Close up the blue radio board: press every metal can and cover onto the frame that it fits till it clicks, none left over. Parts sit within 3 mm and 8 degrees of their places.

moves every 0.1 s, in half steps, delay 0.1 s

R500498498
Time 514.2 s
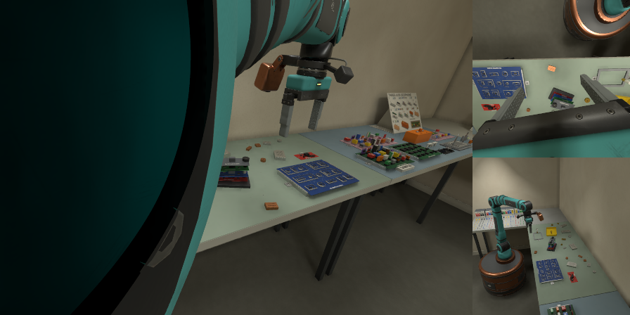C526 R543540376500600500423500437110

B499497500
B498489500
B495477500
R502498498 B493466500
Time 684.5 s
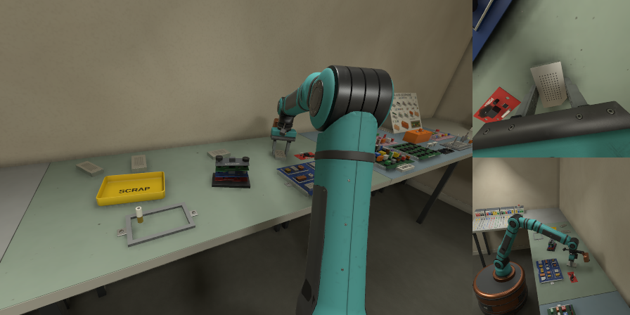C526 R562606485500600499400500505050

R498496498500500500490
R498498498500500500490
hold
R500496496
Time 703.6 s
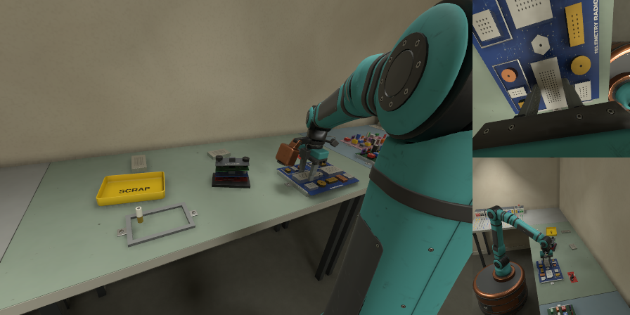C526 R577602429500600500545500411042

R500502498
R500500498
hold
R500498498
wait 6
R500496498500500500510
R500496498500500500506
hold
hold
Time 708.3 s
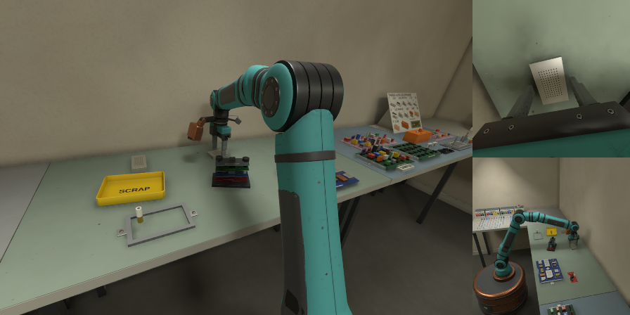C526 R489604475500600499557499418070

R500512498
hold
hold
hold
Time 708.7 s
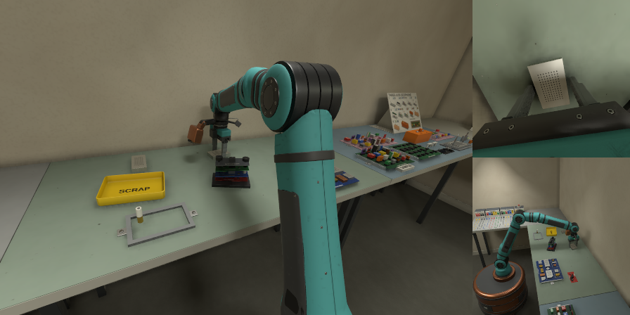C526 R489606475500600499557500418070

R500498498502500500460
R500498498502500500460
R500498498500500500460
R500498498500500500490
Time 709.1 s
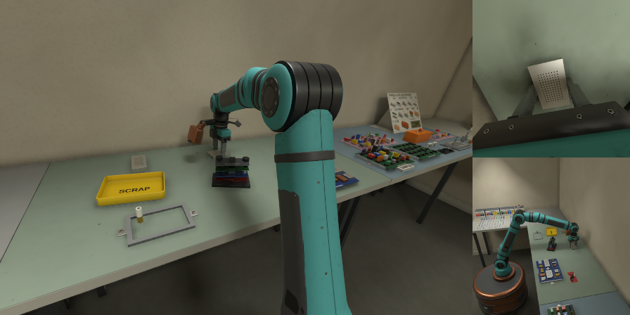C526 R489606475500600500557500418057

R500498498500500500490
R498498498500500500490
hold
hold
hold
R500496496
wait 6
R500488498
R502478496
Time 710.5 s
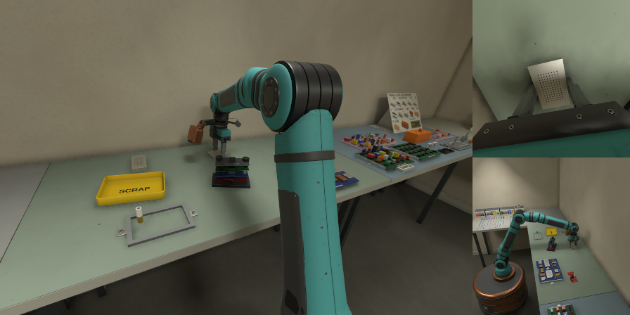C526 R489606475500600500557500418057

R511454495
R527436493
R568430489502502500500
R610440483500504500500
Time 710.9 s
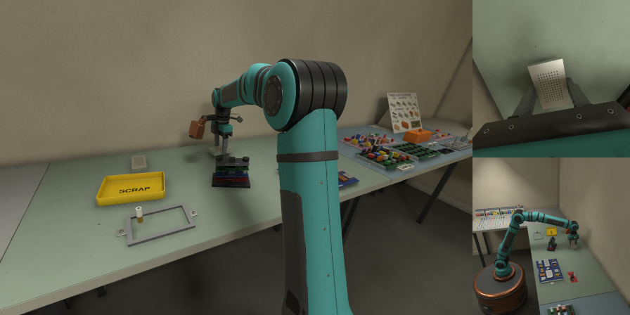C526 R493598474500600500557500418057

R649460479500506500500
R671478476500506498500
R684492473500506498500
R688496471500506498500
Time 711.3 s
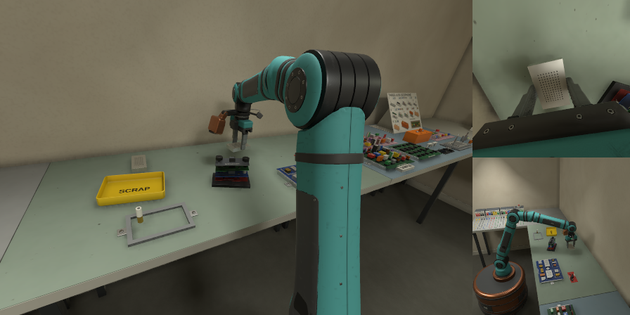C526 R515593472499600500554500416057

R690498470500506498500
R690496470500506498500
R690498470500506498500
R690496472500506498500
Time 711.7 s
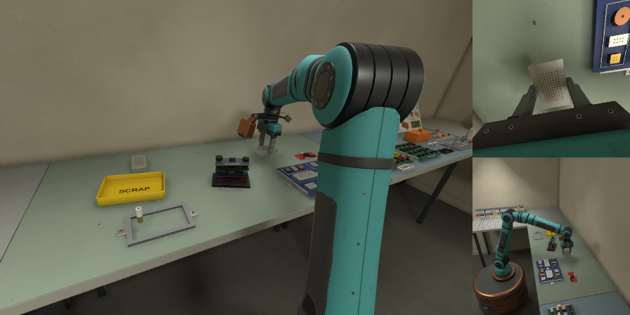C526 R549593467499600500551500414057

R692498472500506498500
R692498472500506498500
R686498471500506498500
R676498472500506498500
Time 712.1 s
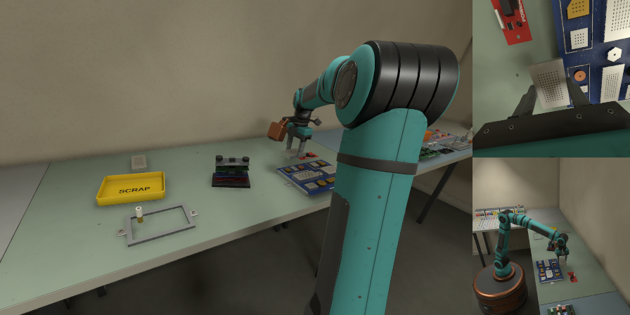C526 R576593463499600500549501413057

R643502477
R604508483
R559514490498502498500
R529516495
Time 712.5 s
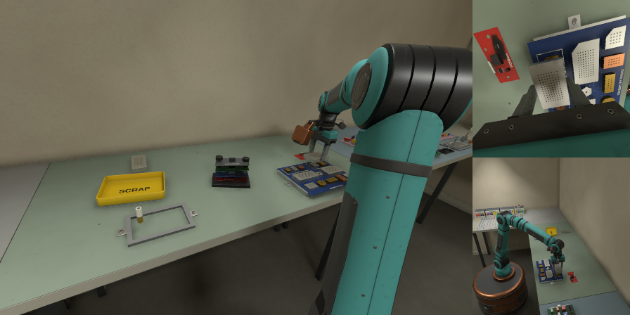C526 R599595459500600500547500412057

hold
hold
hold
hold
R500506498
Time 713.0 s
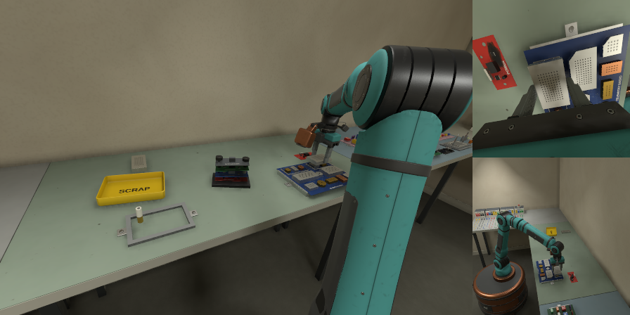C526 R600596459500600499546499411057

R500516498
R500522498
R500524498
R498522498
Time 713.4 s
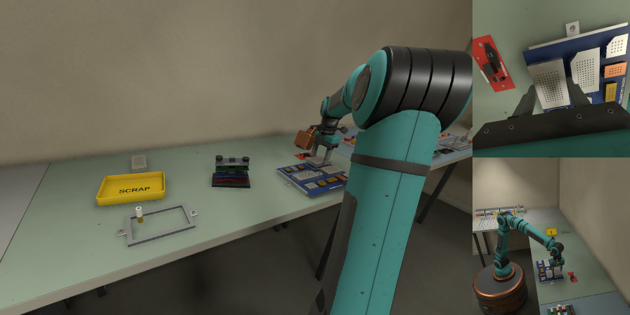C526 R600599459500600499546499411057

R498520498
R500522498
R500524496
R500526496
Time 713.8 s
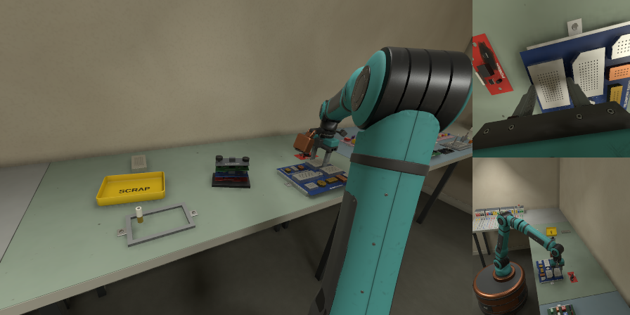C526 R600602459500600500546500411057

R500522498500500500500
R500512498
R500502498
R500500498
hold
hold
hold
R500496498
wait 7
R500496498500500500510
R500496498500500500505
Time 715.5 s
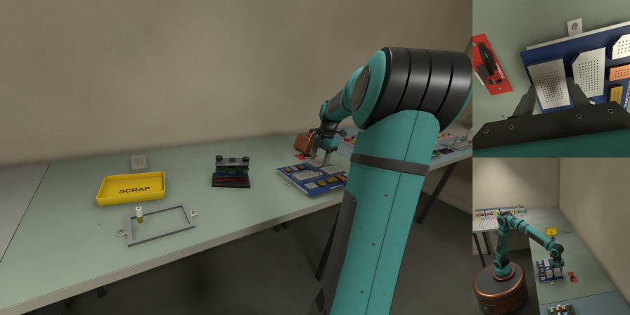C526 R600602459500600500546500411058

hold
hold
hold
R498488498
R496474498
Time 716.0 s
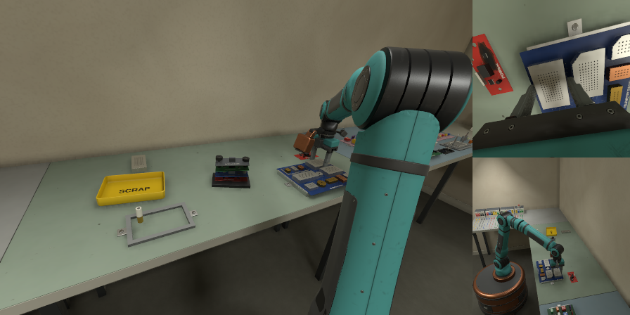C526 R600602459500600500546500411062

R488452497500498500500
R472438495500494500503
R435444489500484500500
R395464485500476500500
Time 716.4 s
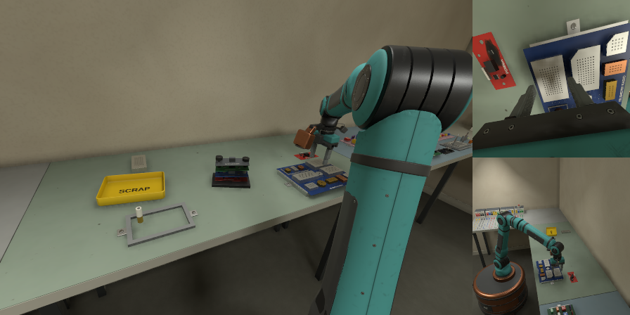C526 R599597459500600500547500412065

R359482481500468500500
R339490479500464500500
R331494478500462500500
R327496478500460500500
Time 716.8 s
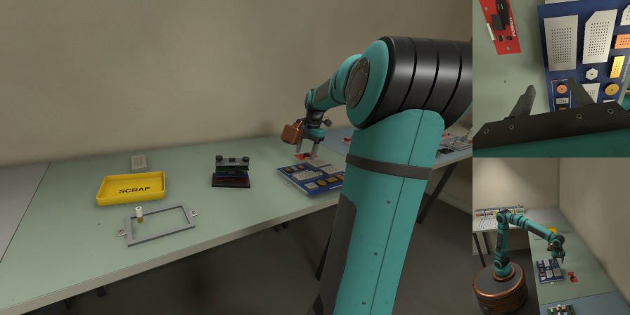C526 R576592457501600499562499422065

R325496478502460502500
R323498480500460502500
R323498478500460502500
R323498480500460502500
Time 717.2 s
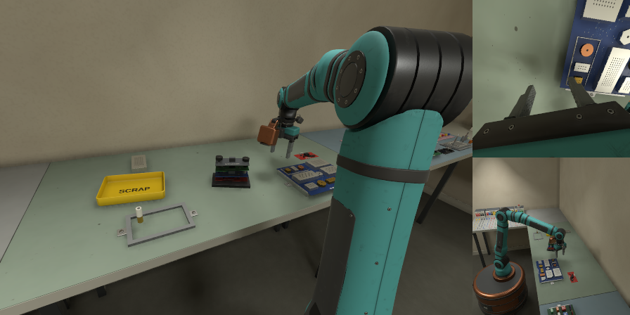C526 R548592454501600500578499438065

R323496478500460502500
R325496478500460502500
R323498478500460502500
R323498480500460502500
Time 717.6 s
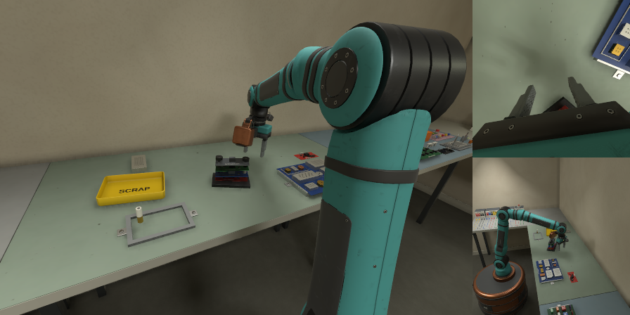C526 R523592451501600499589499454065

R323498480502460502500
R323498480500460502500
R323498478500458502500
R323498480500460502500
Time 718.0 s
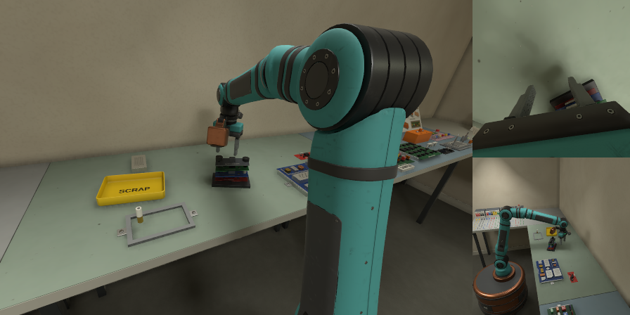C526 R495592448501600500597499475065

R323498480500460502500
R323496480500460502500
R323498480500460502500
R323498480500460502500
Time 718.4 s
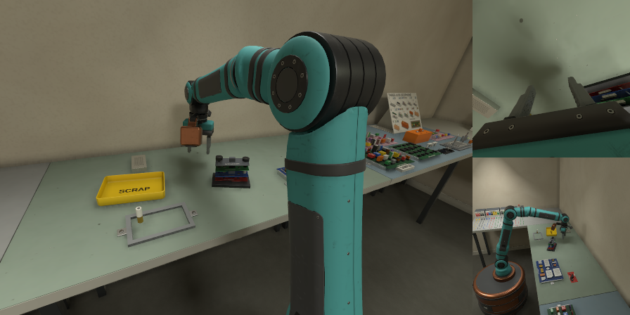C526 R463592445501600500600499500065

R323498480500460502500
R323498478500460502500
R327500478502460502500
R335506479502462502500
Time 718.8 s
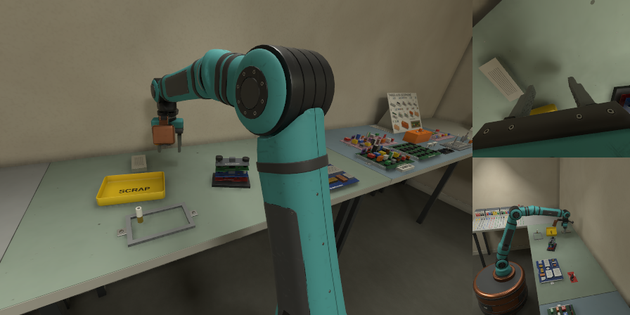C526 R438592443501600499598500520065

R363524484500468500500
R397542487500476500500
R441546492
R470540495
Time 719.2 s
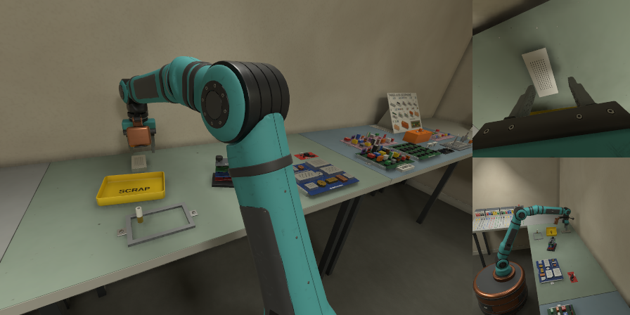C526 R413597440501600500592499539065

R492522497500498502500
hold
hold
hold
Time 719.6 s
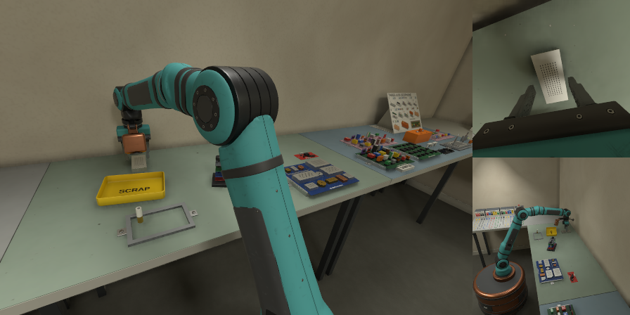C526 R410601439500600500592500540065

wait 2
R502498500
R502500502
hold
R502498500
hold
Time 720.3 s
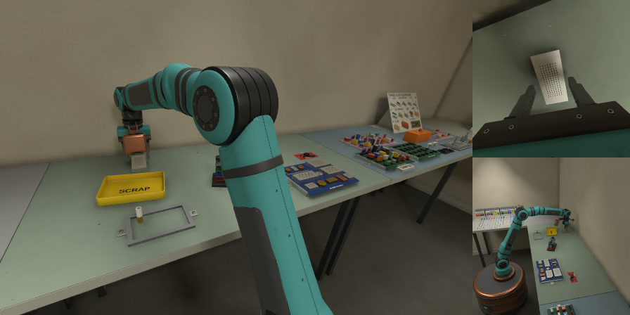C526 R410601440500600500592500540065

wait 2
R502500500
R502512500
R502524502
R502528502
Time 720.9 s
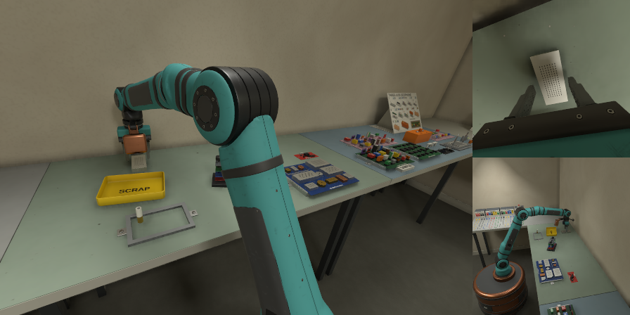C526 R411602440500600500592500540065

R502524502
hold
hold
hold
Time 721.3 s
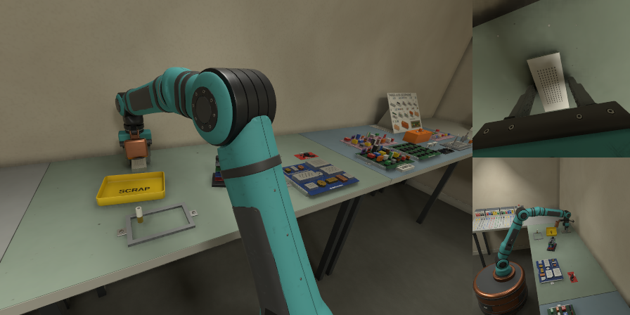C526 R411606440500600500592500540065

R500498498500500500460
R500498498500500500460
R500498498500500500460
R502498498500500500490
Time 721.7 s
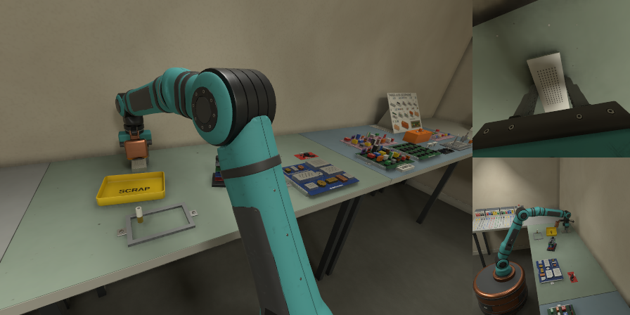C526 R411606440500600500592500540052

R502498498500500500490
R502498498500500500490
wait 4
R500490500
R502480500
R512452499500502500500
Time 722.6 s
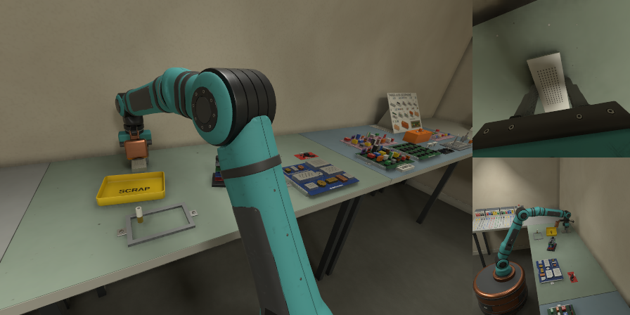C526 R411606440500600500592500540052

R528424499500506500500
R564398501502516500500
R602384503500528500500
R638380504500538500500
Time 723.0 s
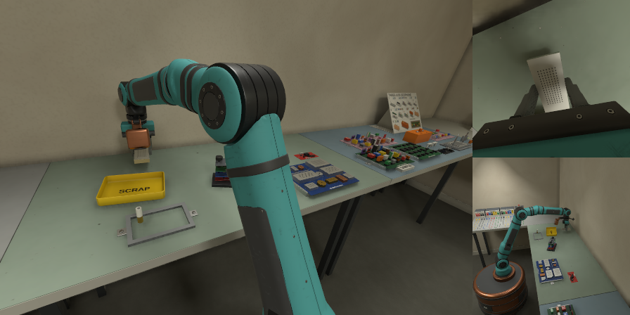C526 R416594441500600500593500536052

R660384505500542500500
R673404504500546500500
R677430502500546500500
R677458502500548500500
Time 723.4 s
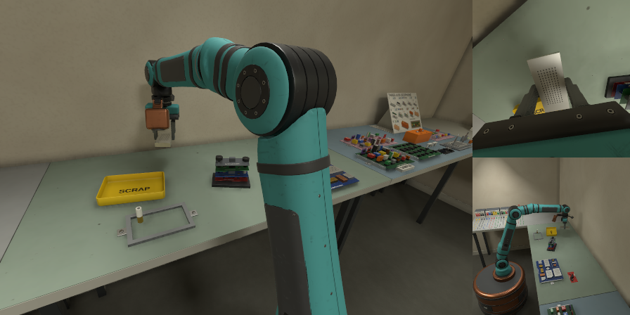C526 R442577441500600500599500513052

R677478504500548498500
R677490504500548498500
R677496504500548498500
R677498502500548498500
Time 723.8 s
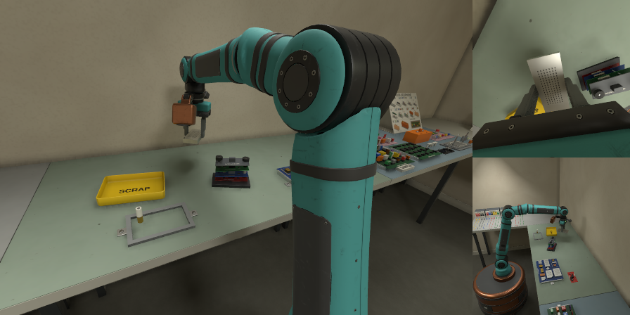C526 R474573442499600500598501483052

R677498502500548498500
R677498502500548498500
R677498502500548498500
R677498502500546498500
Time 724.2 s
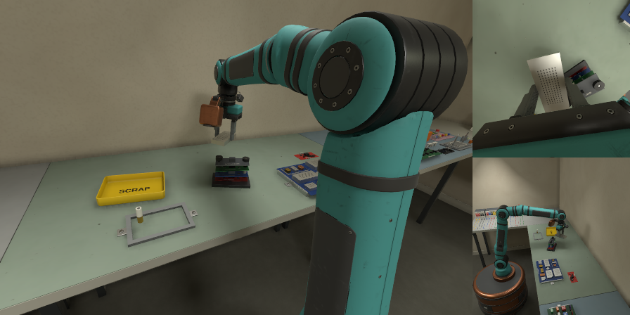C526 R499573443499600500592500460052

R677498502500546498500
R677498504500548498500
R677500504500548498500
R677512504500548498500
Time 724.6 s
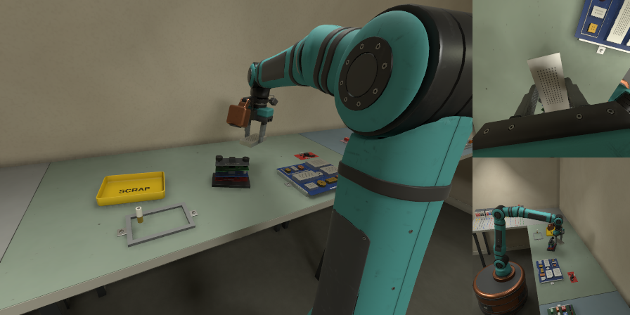C526 R531573444499600499576500435052

R677530504500546498500
R673558504500546498500
R663584503500544498500
R631600502500536498500
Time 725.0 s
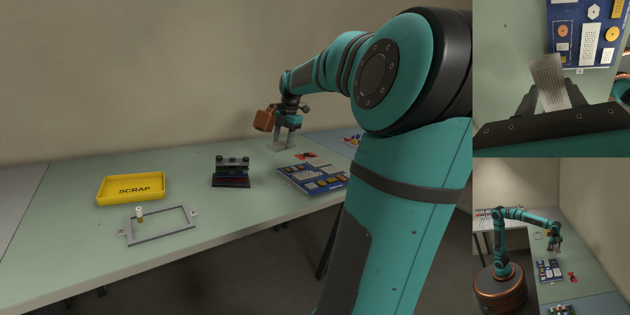C526 R555579444499600499559500419052

R595600500500526498500
R554578500
R526550499
R510524499
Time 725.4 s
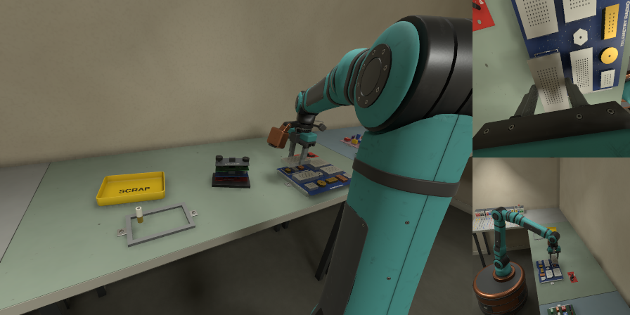C526 R570594445500600499547499412052

hold
hold
hold
hold
hold
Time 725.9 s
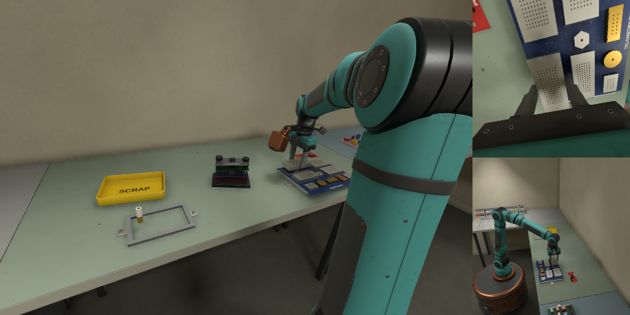C526 R571597445500600499547499412052

hold
R498496496
R496496496
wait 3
R500506498502502500500
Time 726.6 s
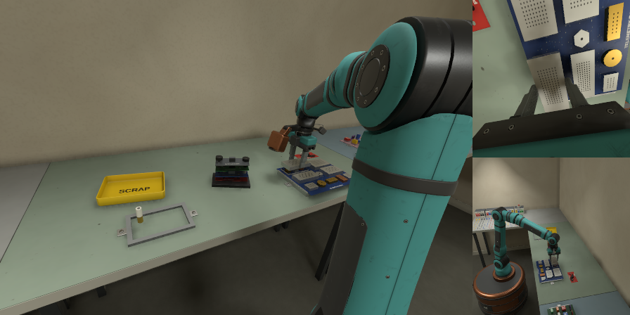C526 R571596444500600499547499412052

R500514498
R500522498
R500524498
R500522498
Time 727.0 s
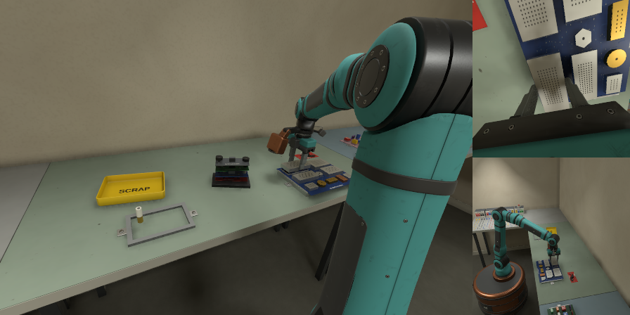C526 R571600445500600500546500411052

R500520498
R500522498
R500524498
R500524498
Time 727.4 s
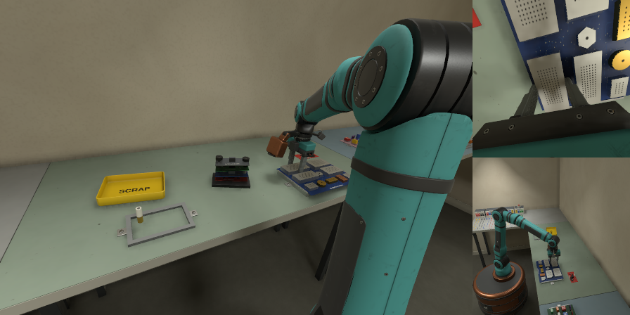C526 R571602445500600500546500411052

R500522498
R500512498
R500502498
R500500498
hold
hold
hold
R500496498
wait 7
R500496498500500500510
R500496498500500500506
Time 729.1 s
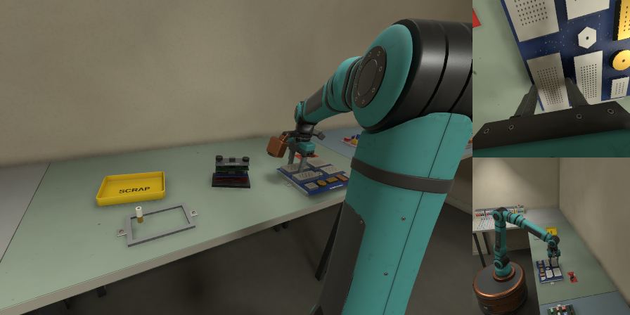C526 R571602445500600500546500411052

hold
hold
R498494498
R500482498
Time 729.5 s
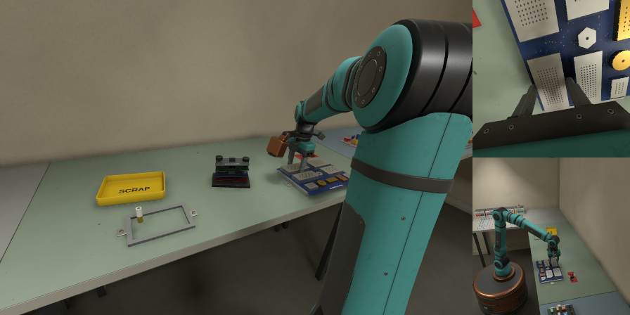C526 R571602445500600500546500411058

R500466498
R500444498
R500424498500500500540
R500408498500500500540
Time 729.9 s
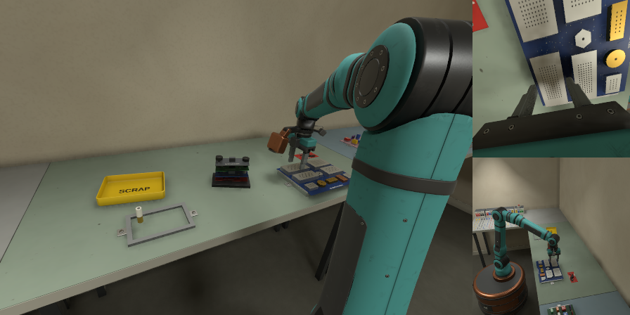C526 R571597445500600500546500411058

R500400498500500500540
R500402498500500500522
R498412496
R498432496
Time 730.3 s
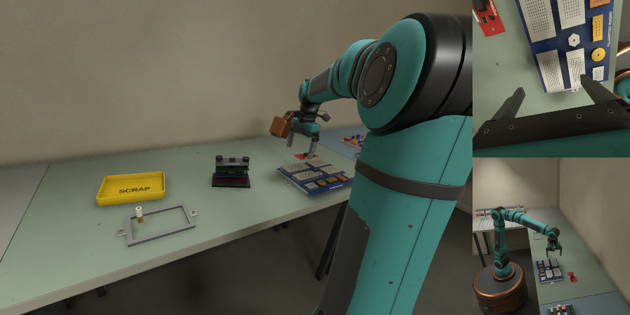C526 R571581445500600500546500411110

R500452496
R500472498
hold
hold
